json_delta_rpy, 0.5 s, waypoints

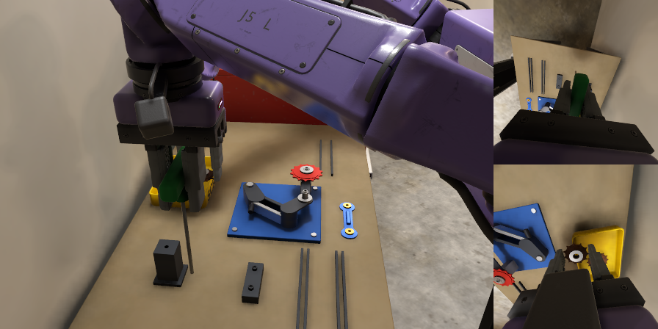R 549 -116 71, -1 0 -100, 98 -17 -1, 47. L 543 192 232, 0 0 -100, 98 -18 0, 21. Base. Camera 480 593 506, -2 -86 -51, -100 4 -3

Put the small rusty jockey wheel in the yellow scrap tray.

{"right": {"position": {"x": 44.6, "y": -21.7, "z": -17.0}, "rotation": {"roll": -0.2, "pitch": -0.5, "yaw": 0.1}, "grip": 0.39}, "left": {"position": {"x": 0.0, "y": 0.1, "z": 0.3}, "rotation": {"roll": 0.0, "pitch": 0.1, "yaw": 0.0}, "grip": 0.00}, "base": {"forward": -0.2, "left": 0.0, "turn_left": 0.0}}
